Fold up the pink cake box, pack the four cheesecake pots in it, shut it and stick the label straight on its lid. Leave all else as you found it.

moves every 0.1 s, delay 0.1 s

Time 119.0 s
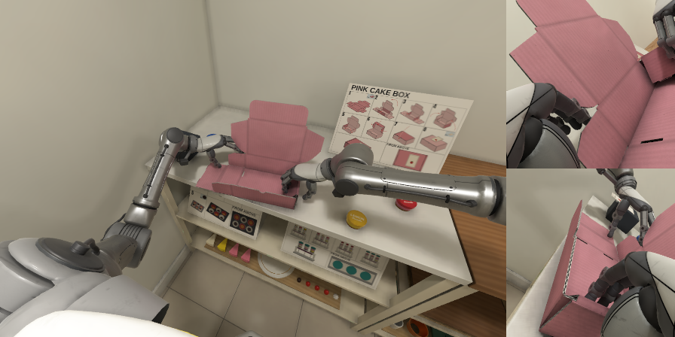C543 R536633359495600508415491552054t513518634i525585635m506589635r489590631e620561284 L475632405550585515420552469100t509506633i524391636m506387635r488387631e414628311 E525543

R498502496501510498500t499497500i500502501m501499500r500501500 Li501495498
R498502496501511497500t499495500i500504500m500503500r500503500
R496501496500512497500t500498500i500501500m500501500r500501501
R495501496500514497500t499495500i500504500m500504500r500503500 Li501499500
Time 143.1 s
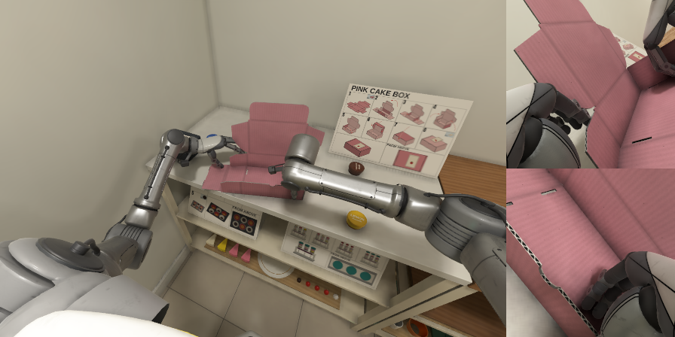C543 R533638366515596477493525597038t514525634i525578635m507578635r490578631e596581295 L476633404551585515421553468092t510499635i525394636m507387635r488387631e415629310 E525543

R503503500t501513497m500497499
Rt501511498m500497500r499496500
R502502501499501500500t500505499r499494499
R501501500t500502500i500501500
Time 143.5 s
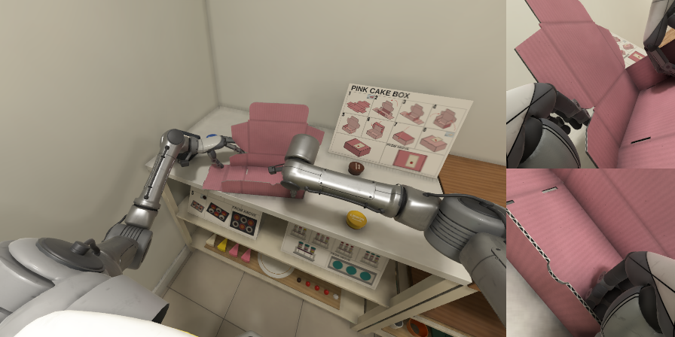C543 R533638366516596476493525596027t515530633i524572634m507574635r490577632e595581295 L475633404551585515421553468092t510499635i524394636m507387635r488387631e415629310 E525543

Rt499501500i501503500m500501500
Rt499500500i501504501
Ri501503501r499495500
Ri500503501 Li501500500
Rt500500501
